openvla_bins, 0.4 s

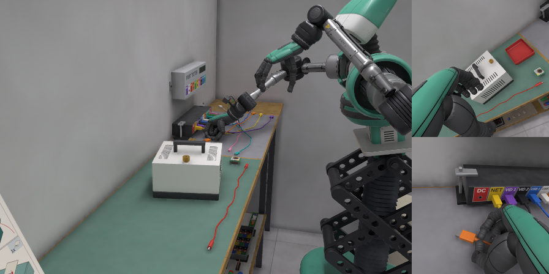R 18 17 1736, -32 95 -3, -71 -22 67, 0, tips 18 37 106, 20 53 108, 6 43 66, -10 40 59, -21 40 54. L 204 -143 1219, -1 95 30, 98 7 -18, 61, tips 15 -9 125, 21 -85 126, 4 -85 125, -12 -86 122, -27 -87 110. Base. Camera 538, 1 -95 -30

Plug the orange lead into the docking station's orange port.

128 120 125 128 128 128 0 128 127 129 127 129 129 128 129 125 127 129 126 128 129 127 128 128 128 128 128 128 161 128 128 128 128 128 128 128 128 128 128 128 128 128 128 128 128 128 128
